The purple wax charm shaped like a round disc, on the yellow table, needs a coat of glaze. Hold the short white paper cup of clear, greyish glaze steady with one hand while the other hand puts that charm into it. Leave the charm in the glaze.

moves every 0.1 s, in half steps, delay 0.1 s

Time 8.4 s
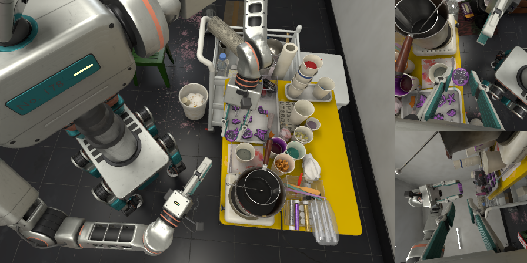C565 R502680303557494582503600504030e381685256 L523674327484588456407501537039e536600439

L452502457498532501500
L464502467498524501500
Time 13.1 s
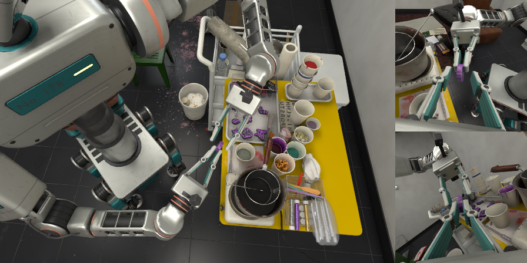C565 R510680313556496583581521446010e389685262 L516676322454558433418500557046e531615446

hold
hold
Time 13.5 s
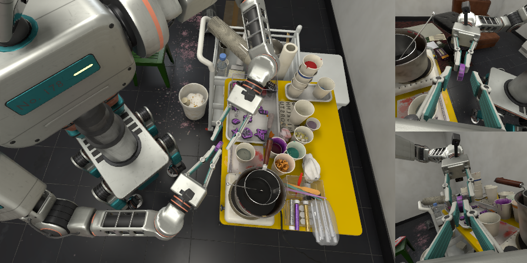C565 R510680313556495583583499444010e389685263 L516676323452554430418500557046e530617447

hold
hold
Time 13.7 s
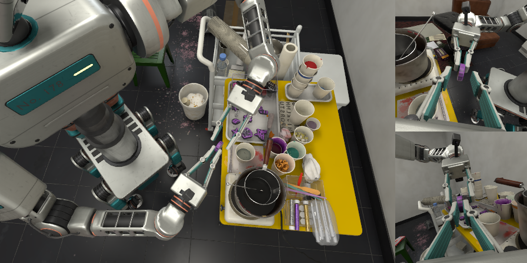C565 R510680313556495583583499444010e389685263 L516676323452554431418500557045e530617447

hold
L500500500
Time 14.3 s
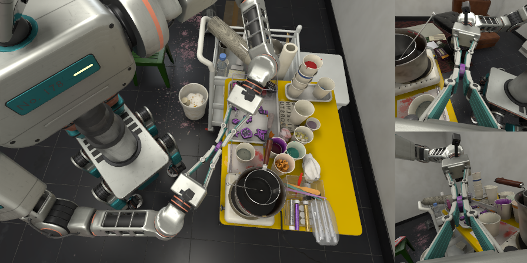C565 R510680313556495583583499444010e389685263 L516676323452554431418500557010e530617447

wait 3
R500500500500500500518
hold
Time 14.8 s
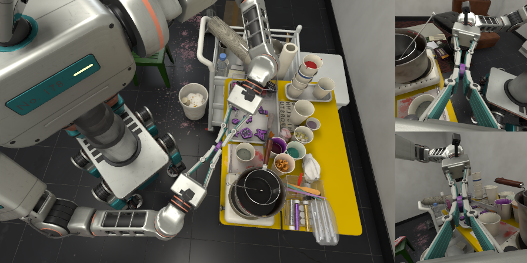C565 R510680313556495583583499444010e389685263 L516676323452554431418500557010e530617447

hold
hold
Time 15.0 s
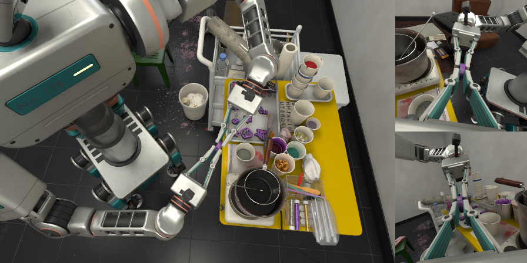C565 R510680313556495583583499444016e389685263 L516676323452554431418500557010e530617447

hold
hold
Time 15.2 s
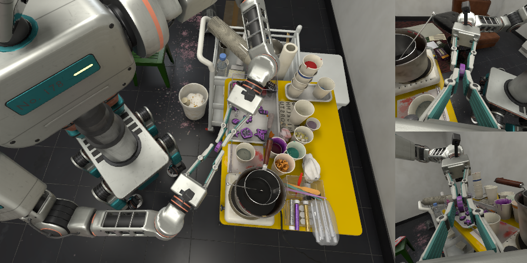C565 R510680313556495583583499444028e389685263 L516676323452554431418500557010e530617447

hold
Re499494489
Re498490479
R497500495500504500500e489490470 L503500501503498501500
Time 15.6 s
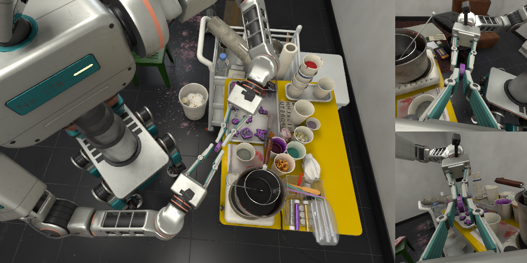C565 R510680313556495583583499444028e389685262 L516676323452554431418500557010e530617447

R490502485504512498500e469504477 L510498502508490498500
R485502478509522496500 L518496505514482497500
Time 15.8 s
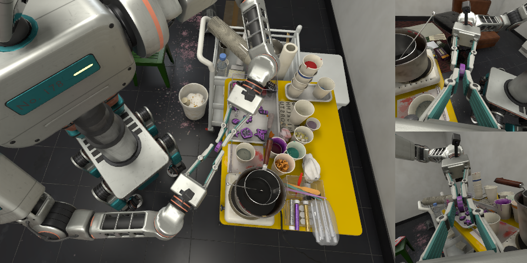C565 R509680313557495582582499443028e388684260 L516676323452554431417500556010e530617447

R482506482513532494500 L526496507523472497500
R488506495516540492500 L531498509528466497500
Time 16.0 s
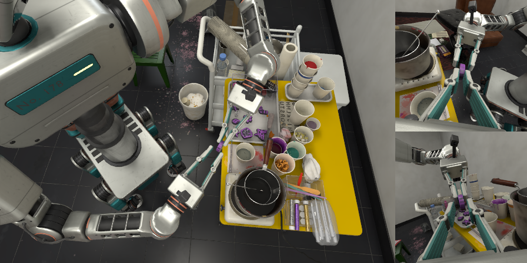C565 R508680311561493579579500438028e385684259 L518676323456557431415498552010e529618448

R497508513518546491500 L536498509530460497500
R505508529520548490500 L536500509531460496500
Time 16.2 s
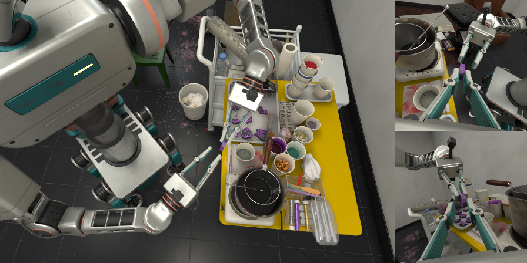C565 R507680311569488571572501430028e379689262 L520675324463563432410495544010e527619450

R511510541518550491500 L536502509531458496500
R515510539515544495500 L532502506529464495500
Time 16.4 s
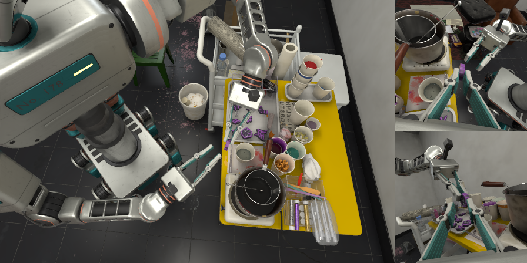C565 R508681313577483561562503422028e374694270 L523675325471569434406493533010e527620451

R511508528510532497500e475522572 L522502505519474497500
Re489506514
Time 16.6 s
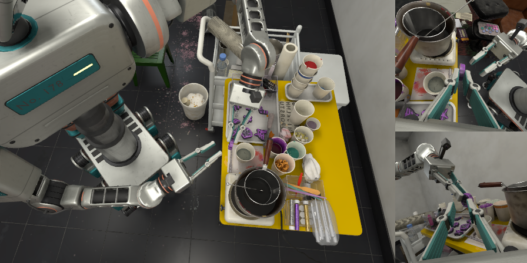C565 R509682316584479550552506415028e370697281 L525676325479574437403492523010e527619450

Re496496473 L504500500
Re502492459 L502500499502498499500
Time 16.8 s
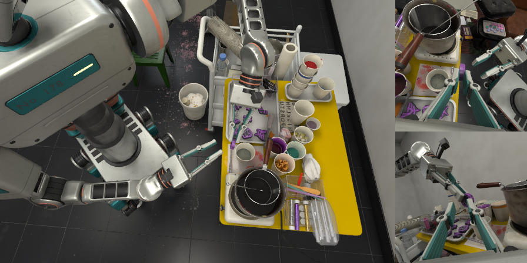C565 R509682317586479546548507413028e369698284 L526676326481576438402491519010e528618450

R508508507500506504540e503492465 L504502500506494499500
R520522517499520512540e505496482 L513506503514482497500
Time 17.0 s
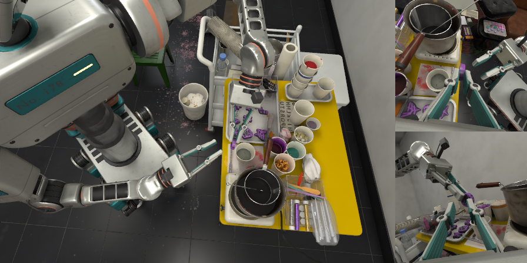C565 R509682317586478545548507412028e369698282 L527676326482576438402491518010e528618450

R531530523495528521540 L521508505523472497500
R538534523491532527534 L525510506529464495500
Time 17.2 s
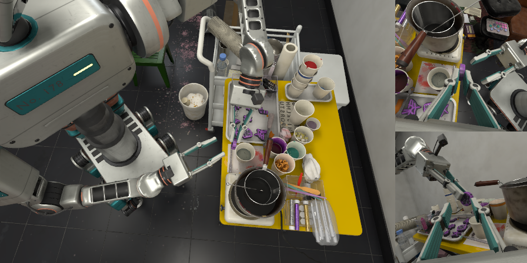C565 R511684319589481541543508410059e369697279 L527676326485579440401491514010e529617449

R541536515487530533500e576440382 L527512505530462497500
R541544506485526538500e600418373 L528516502531460496500
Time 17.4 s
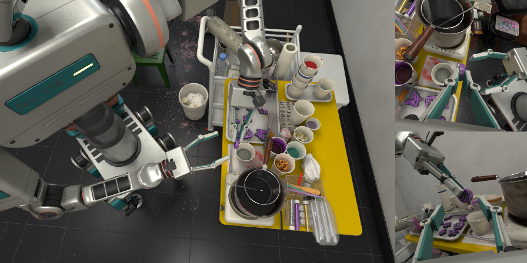C565 R514686321593489534535508407080e371696276 L529677326491583445400491503010e531614447

R539554498481522543500e609410391 L529518504531460496500
R538558497478520546500e610408421 L527520505533460495500
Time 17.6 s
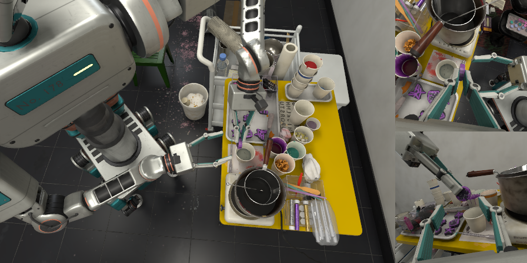C565 R518689322596499527527509404080e378691266 L532678327497588452401492492010e534610443

R538554495479516548500e605414450 L524522504531460496500e538436419
R535548494480514546500e597422470 L521522503529462495500
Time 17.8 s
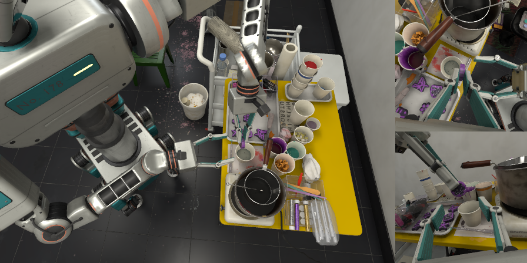C565 R521693321597512522521506402080e387684259 L534680327503592460402495480010e537604437

R531540496483510542500e582434486 L516520501525468497500
R523532497486506534500e566448494 L513516500521474497500
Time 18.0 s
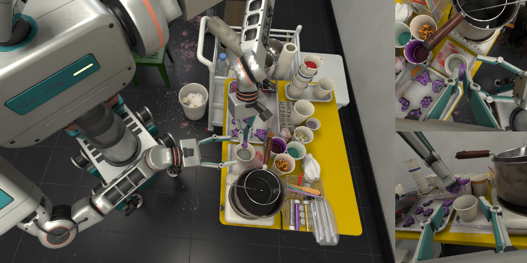C565 R524697321596524517517503401080e394678257 L535682327508594468405498470010e540599431

R516522497490504525500e547462499 L511510499514482497500
L506506499
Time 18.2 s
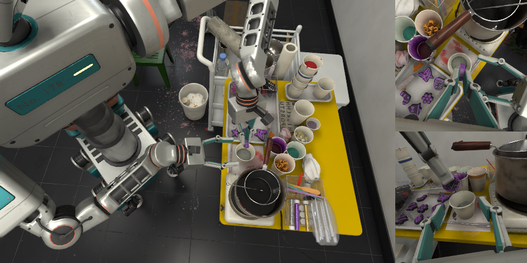C565 R526699321593533514515501401080e400674256 L537683327511596474407500463010e542596425

R504504500
hold
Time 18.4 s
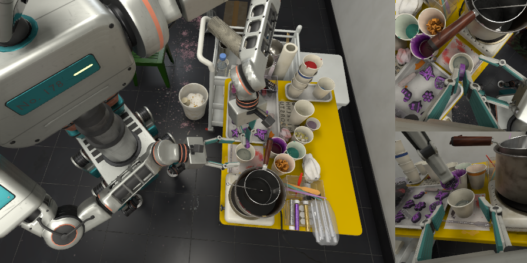C565 R526700320592537513514500401080e403671256 L537684327512596476408502461010e543594422

hold
hold
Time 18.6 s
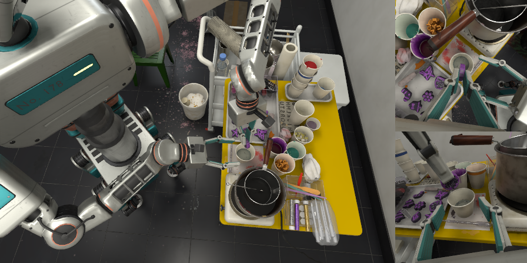C565 R526701321592538513514500401080e403671256 L537684327512596477408502461010e543594421

hold
Re511484490
Re519470484
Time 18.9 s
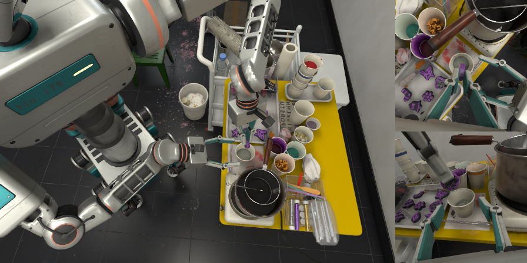C565 R526701321592538513514500401080e403671256 L537684327512596477408502461010e543594421

R504500500e525464483
R519510502e523480502
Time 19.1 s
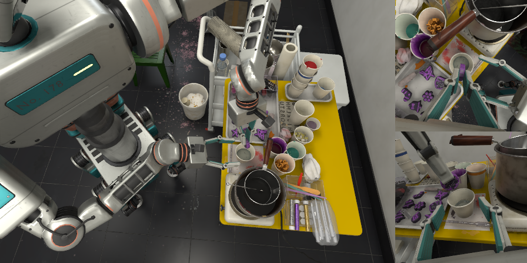C565 R526700321592537513514500401080e404669255 L537684327512596477408502461010e543594421

R538520504e525492523
R555530507e531498540
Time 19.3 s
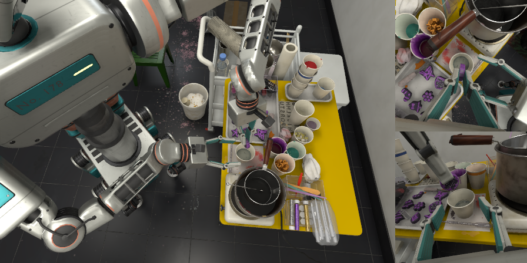C565 R528701321592537513514500401080e406667254 L537684327512596477408502461010e543594421

R563532507
R559532507500502500500
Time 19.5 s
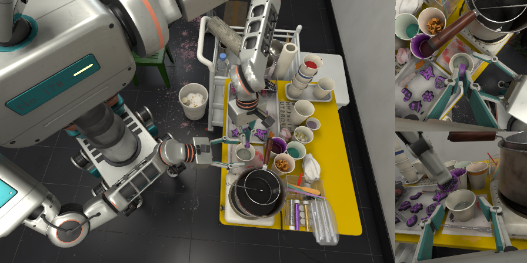C565 R532704321592537513514500401080e408667257 L537684327512596477408502461010e543594421

R547526506
R529518504
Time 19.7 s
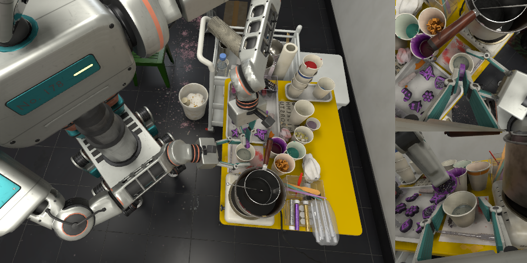C565 R537706322592537513514500401080e411666261 L537684327512596477408502461010e543594421

R514508502
hold
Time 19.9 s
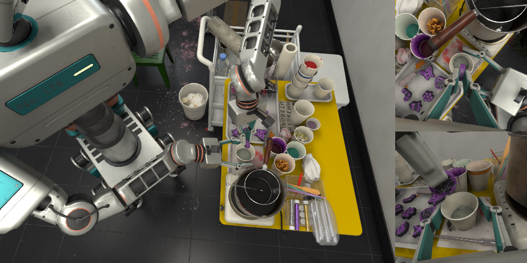C565 R540707322592537512513500401080e413666264 L537684327512596477408502461010e543594421

R503500501500500500480
hold
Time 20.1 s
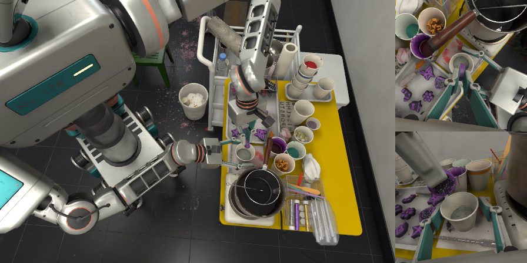C565 R540708322592537512513500401080e413666265 L537684327512596477408502461010e543594421

R500500500
hold
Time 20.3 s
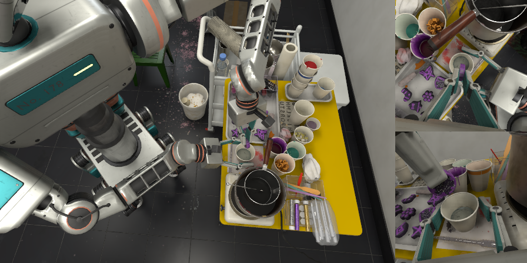C565 R540708322592537512513500401075e414666265 L537684327512596477408502461010e543594421

hold
hold
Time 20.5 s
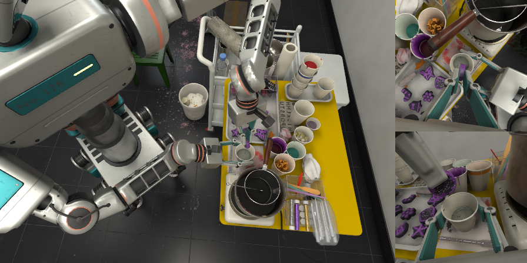C565 R540707322592537512513500401063e413666265 L537684327512596477408502461010e543594421

hold
hold
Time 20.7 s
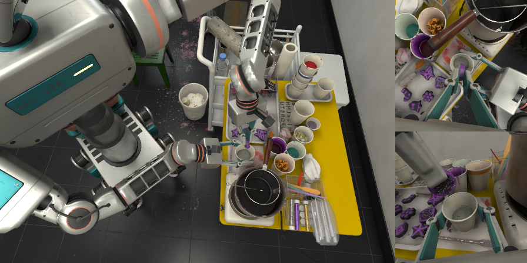C565 R540708322592537512513500401062e413666265 L537684327512596477408502461010e543594421

hold
hold
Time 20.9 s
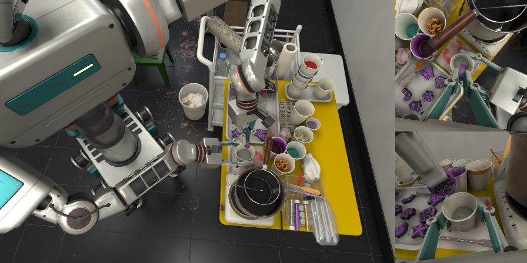C565 R540708322592537512513500401061e413666265 L537684327512596477408502461010e543594421

hold
L501520497501498502500e504492485
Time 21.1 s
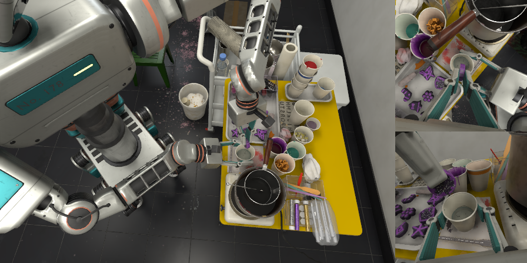C565 R540708322592537512513500401061e413666265 L537684327512596477408502461010e543594421

L503542492e508486471
L504560489500498504500e510484457
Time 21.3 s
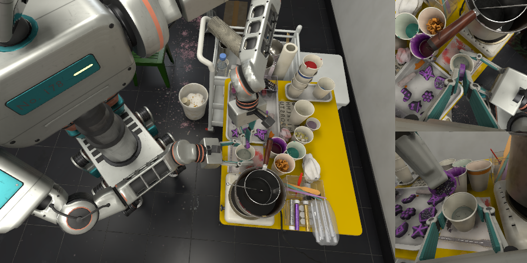C565 R540708322592537512513500401061e413666265 L537685327512597477408502460010e543594421

L505566487e511484450
L505566488e510484448
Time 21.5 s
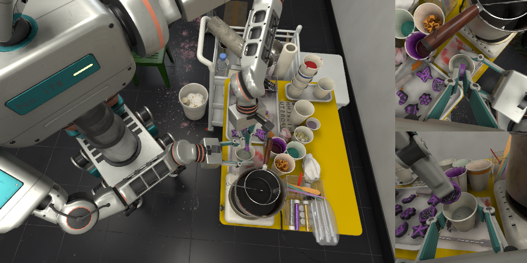C565 R540708322592537512513500401061e413666265 L537690326511597477408501460010e544592418

L505562488e510484448
L505554491e508490454
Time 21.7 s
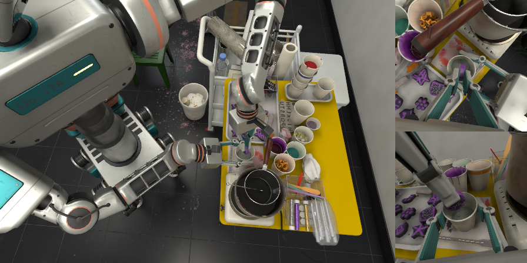C565 R540708322592537512513500401061e413666265 L538695325510597477409500460010e545591413

L503544492e506492459
L502534495e505498464
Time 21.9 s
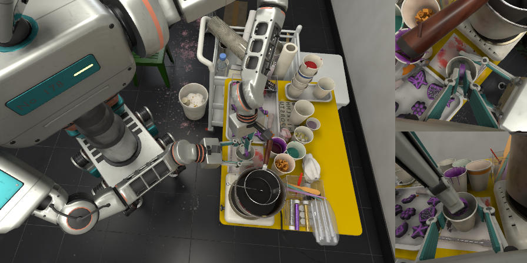C565 R540708322592537512513500401061e413666265 L538699324510597477409500460010e546590409

L503528496e503494470
L503518496e502494481
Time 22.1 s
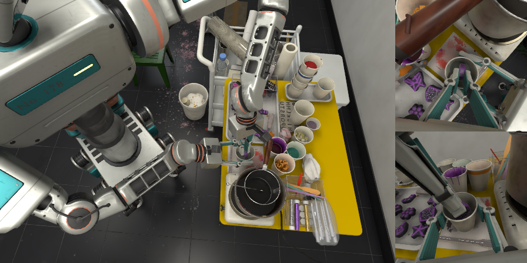C565 R540708322592537512513500401061e413666265 L538702324510597477409500460010e546590406

Le501500488
hold
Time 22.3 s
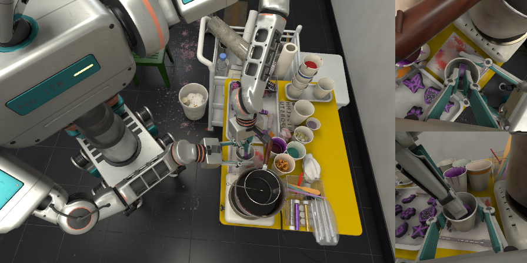C565 R540708322592537512513500401061e413666265 L539704323510597477409500460010e546589404

hold
hold
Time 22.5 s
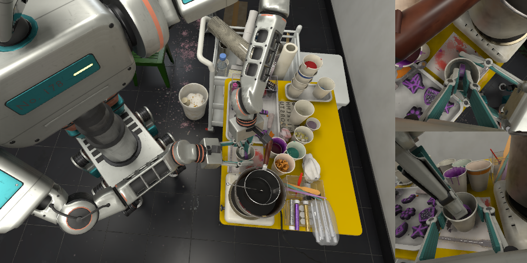C565 R540708322592537512513500401061e413666265 L539704323510597477409500460010e546589404

hold
L500500500500500500505
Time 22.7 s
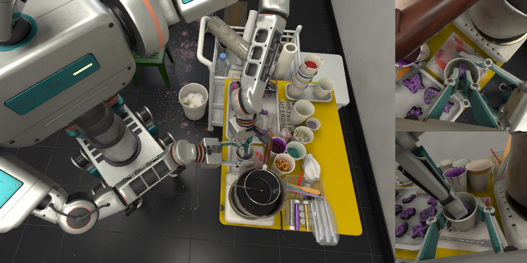C565 R540708322592537512513500401061e413666265 L539704323510597477409500460010e546589404

hold
hold
